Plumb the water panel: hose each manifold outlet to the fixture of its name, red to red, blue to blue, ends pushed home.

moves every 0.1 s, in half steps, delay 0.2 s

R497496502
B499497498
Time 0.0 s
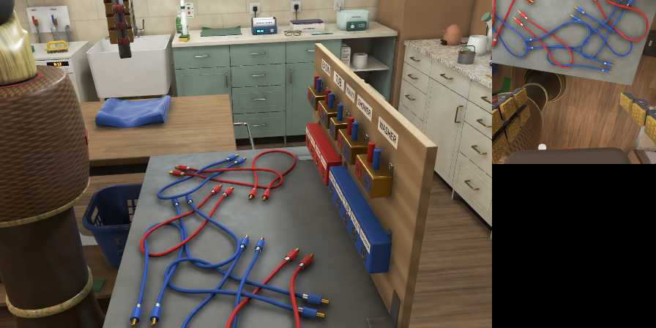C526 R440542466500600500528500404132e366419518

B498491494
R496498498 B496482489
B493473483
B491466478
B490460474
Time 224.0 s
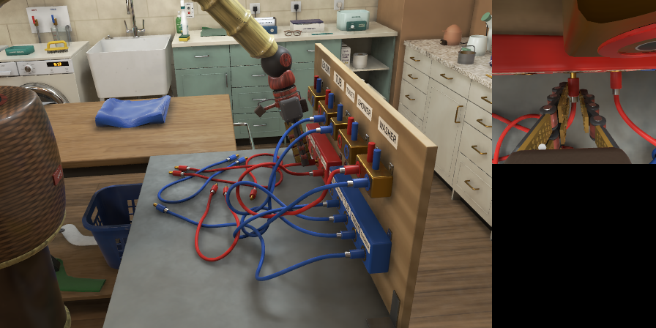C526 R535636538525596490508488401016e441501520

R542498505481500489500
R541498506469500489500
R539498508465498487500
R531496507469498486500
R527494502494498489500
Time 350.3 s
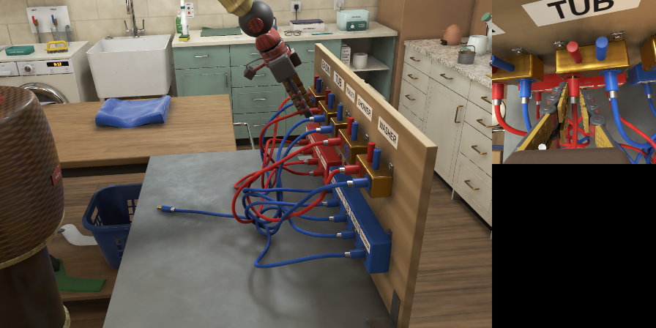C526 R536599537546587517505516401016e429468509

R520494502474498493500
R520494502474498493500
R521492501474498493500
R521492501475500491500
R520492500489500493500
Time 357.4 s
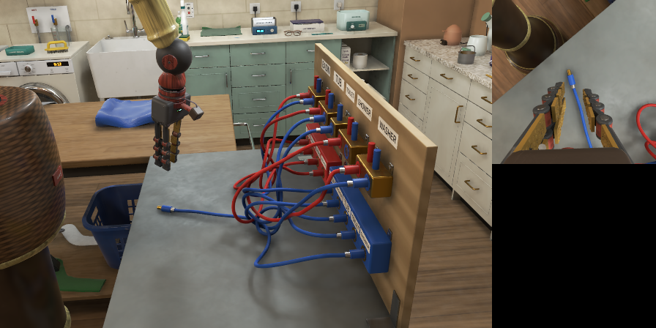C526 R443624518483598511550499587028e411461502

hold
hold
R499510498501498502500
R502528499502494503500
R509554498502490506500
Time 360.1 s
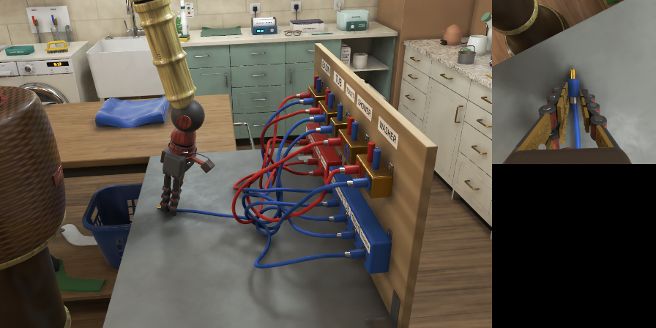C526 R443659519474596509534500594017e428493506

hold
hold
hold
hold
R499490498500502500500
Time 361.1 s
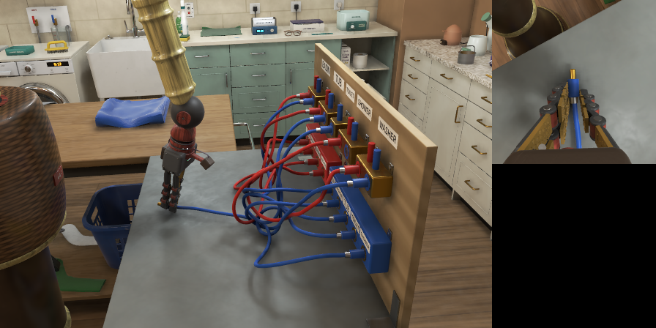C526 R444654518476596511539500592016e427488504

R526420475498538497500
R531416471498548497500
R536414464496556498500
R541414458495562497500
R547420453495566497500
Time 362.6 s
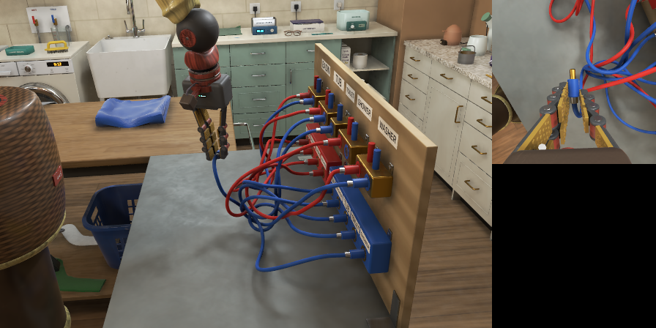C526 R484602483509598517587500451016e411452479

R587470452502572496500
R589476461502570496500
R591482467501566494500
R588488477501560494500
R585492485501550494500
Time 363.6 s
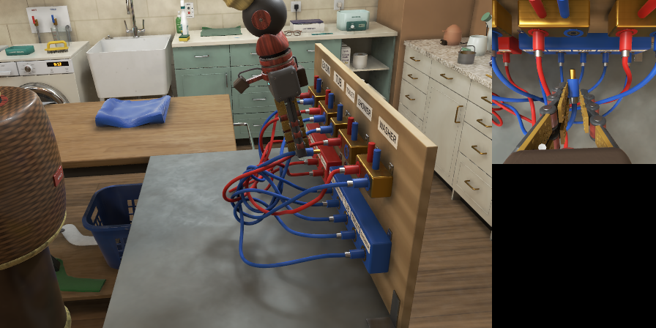C526 R527597469525597502509499400016e426463477

R513498500
R504498499
hold
hold
hold
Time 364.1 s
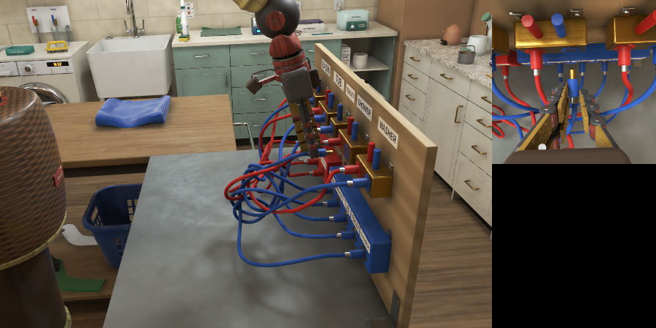C526 R531597470526597502507500400016e429466478

R508492501
R520490502499502498500
R524488504
R524488504500502497500
R517494502
R513500500
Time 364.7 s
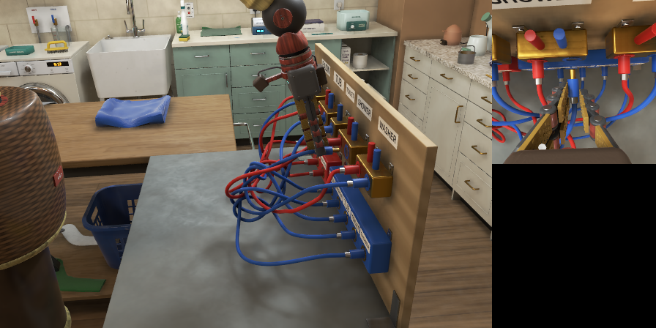C526 R535596471527596501506500400016e430468478

R509506498
R507506499
R507502499
R508494501
R506492501
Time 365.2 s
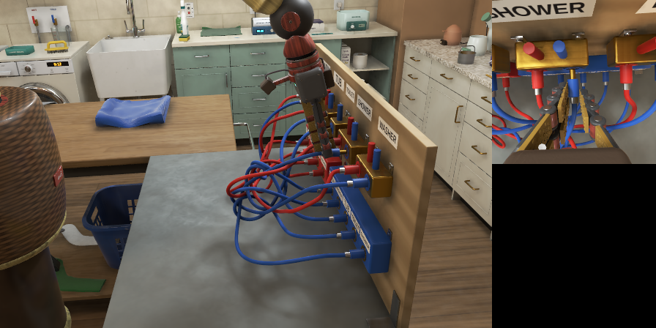C526 R539598471527596502506500400016e432471478

R503494500
hold
hold
R508494501495500497500
R514494502489500496500
R521494504485500494500
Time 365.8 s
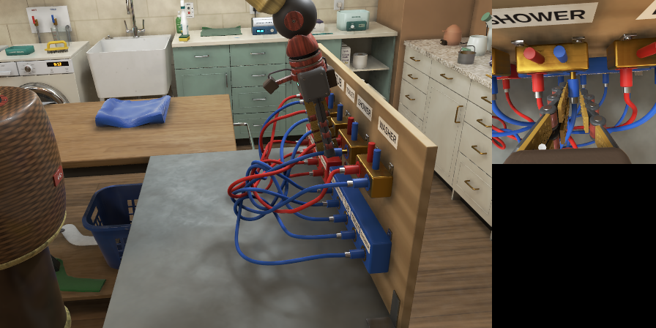C526 R539597471527596501506500400016e433472479

R525494506482500494500
R525494506477500493500
R527494505475500491500
R524494502494500492500
R522494498518498496500
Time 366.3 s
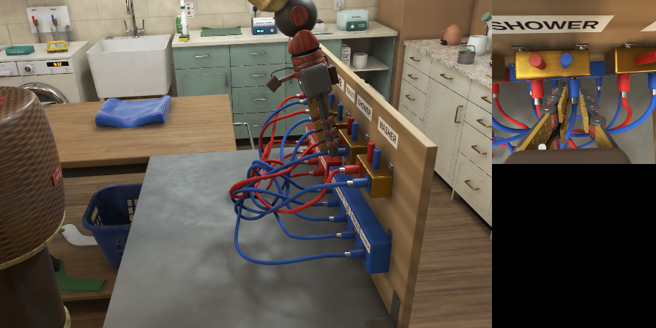C526 R542598472528595485505483402016e435474485

R521494494534498498500
R519494492539500498500
R521494494539502495500
R519494495535504496500
R520492500519504495500
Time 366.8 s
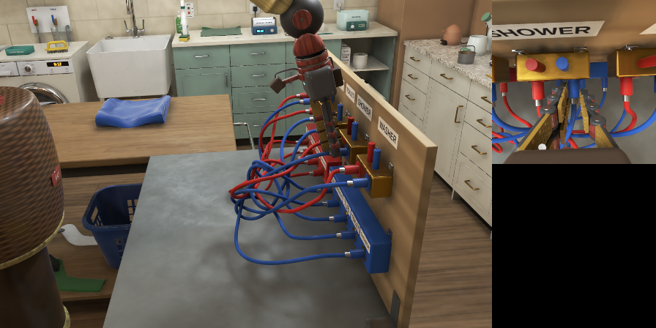C526 R542598471526596507507505400016e436477475

R520492502499504493500
R518494506478502492500
R519494508464502490500
R517494509459502489500
R519494508463500488500
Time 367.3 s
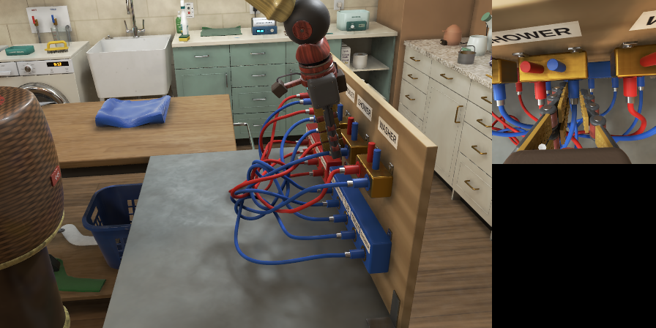C526 R543598471525596509506507400016e436476477

R518494506473498491500
R518492504485498491500
R519492498508498494500
R519492495529498495500
R518492494539500495500
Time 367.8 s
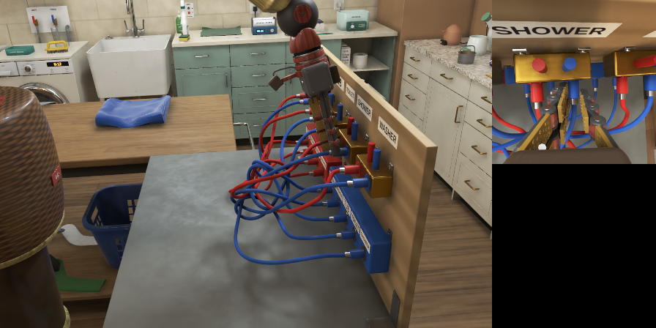C526 R542598472528595484505482402016e436475484

R518492494536502494500
R515492496525502496500
R512492499513502497500
R503492500
R496492501502504499500
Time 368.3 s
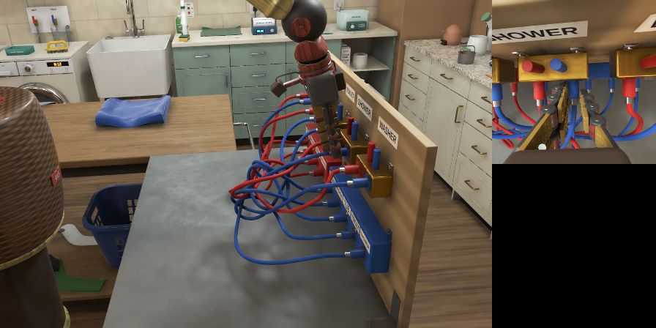C526 R543598471526596513507511401016e436477474

hold
hold
R504492502489500496500
R511492504478502492500
R515492506467502490500
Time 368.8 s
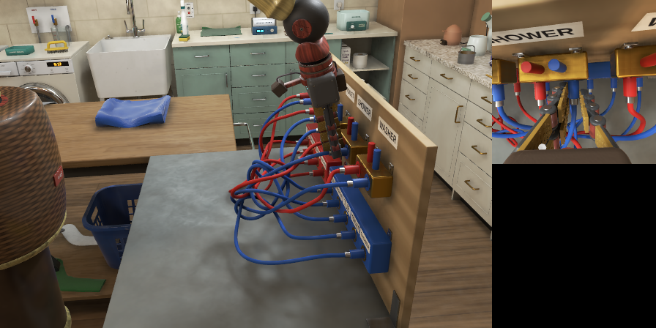C526 R543598471526596513506512401016e435475475

R519492505466500489500
R521492504473498491500
R522492503484498492500
R522492498508498494500
R522492496529498495500
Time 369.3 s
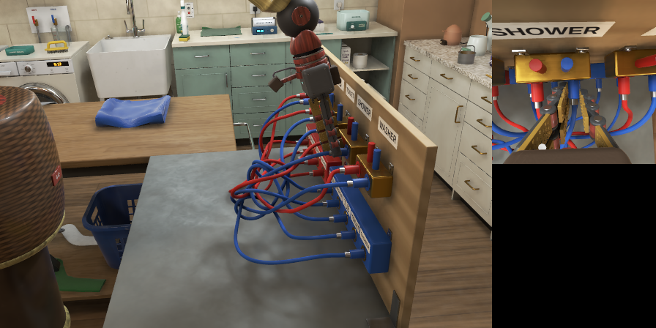C526 R543598472528595486505484401016e436475484

R521492491539500495500
R521492494538502496500
R519492495526504495500
R514492499513504495500
R506492501503504498500
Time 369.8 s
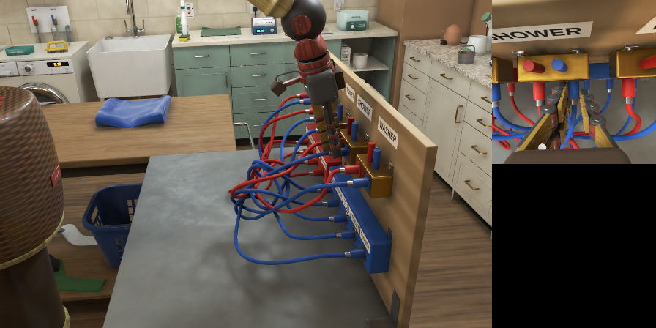C526 R543598471526596514507512401016e437477473

R496492501500504500500
hold
R494492499
hold
hold
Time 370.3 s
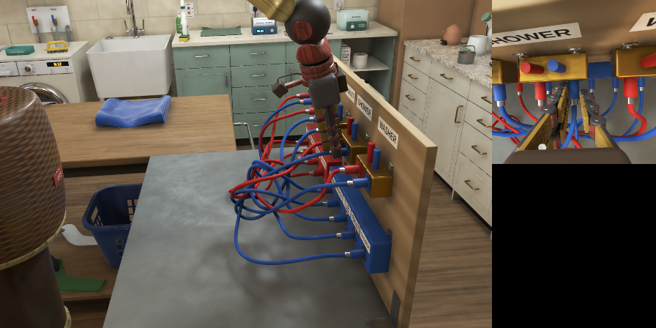C526 R543598471525595516506515401016e436476473

R494494499500502500515
hold
hold
hold
hold
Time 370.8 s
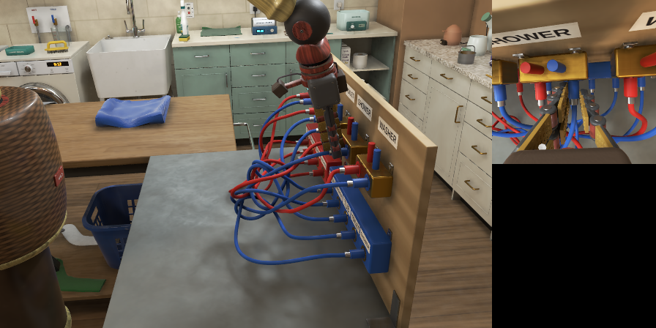C526 R543598471525595516505515401016e435475473

hold
hold
hold
hold
hold
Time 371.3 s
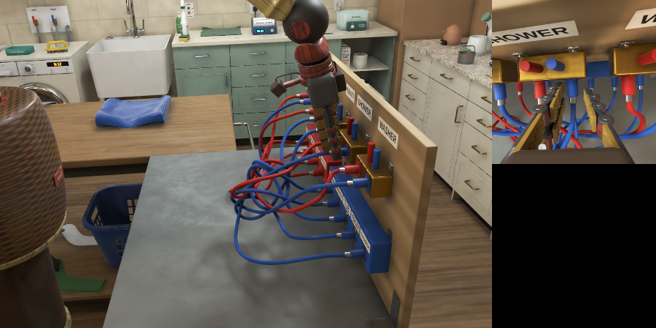C526 R542597470526595516505515401031e435475473

R498496501
hold
hold
hold
hold
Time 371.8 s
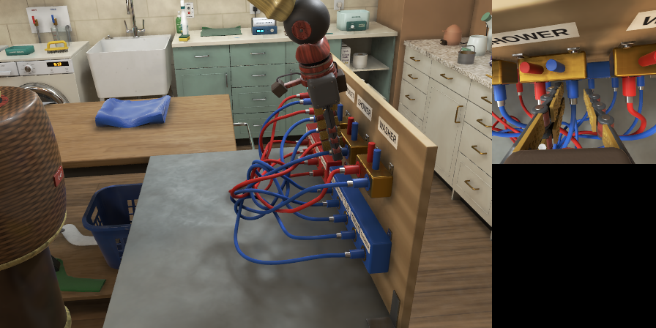C526 R542597470525595516505515401031e435475473

hold
hold
R497496502
R495496504
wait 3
R496488498
R492476496
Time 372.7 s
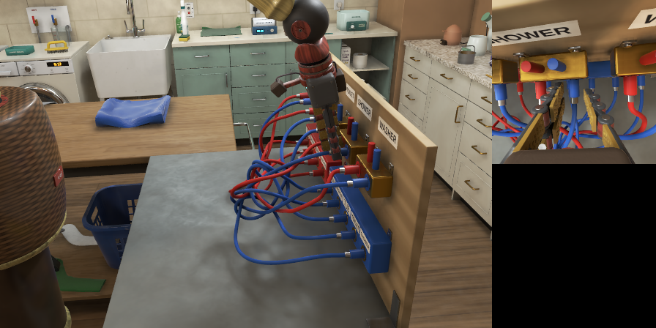C526 R542597471525595516505515401031e435475473

R483460495497500500500
R473448495494500499506
R460438501493500501500
R444436506494502502516
R425442515495500504500
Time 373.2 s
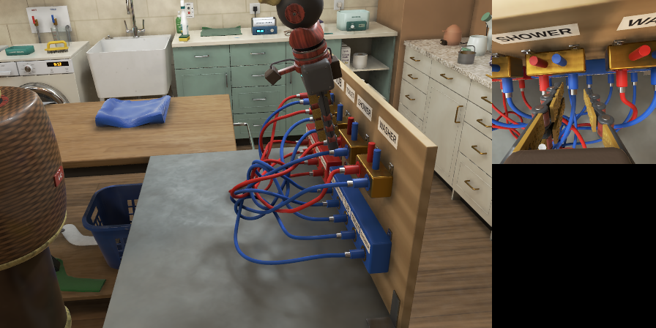C526 R538588470526596513505512401031e429465474

R412448521495500507529
R403456528495498507500
R397460530495498507529
R393464533496498508500
R393462533496500508524
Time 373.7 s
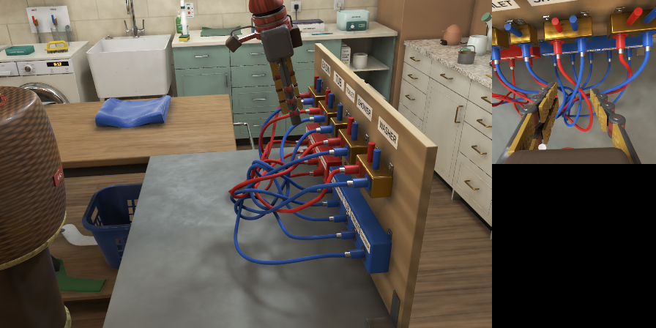C526 R515575475523597508505508400060e413447479

R392462531496500508500
R392462531496498508519
R392464531496498508500
R392462531496498508522
R393462533498498507500
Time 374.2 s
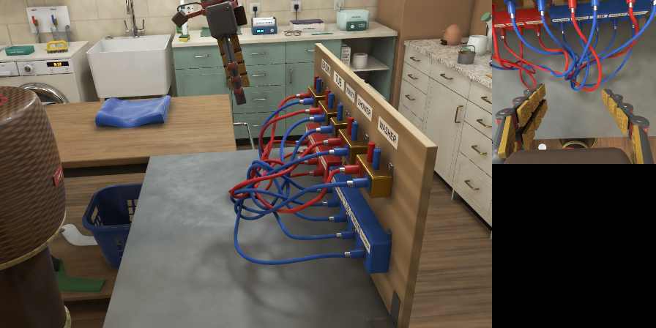C526 R488566484518598505505504400094e392432484

R392462531496498508518
R394464530496498508500
R398464529496498508516
R410468525498500507500
R426474520498500507505
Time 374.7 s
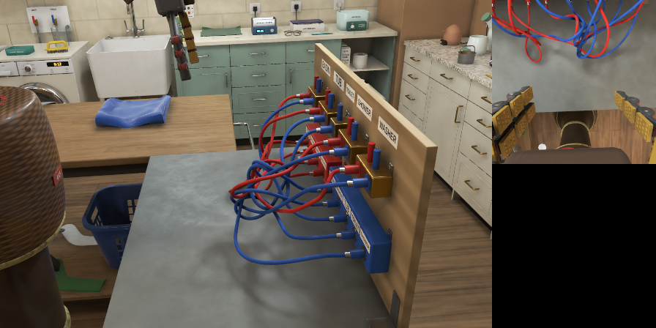C526 R461557492514599501507500400127e369423488

R449482512
R468488507
R484492502
hold
hold
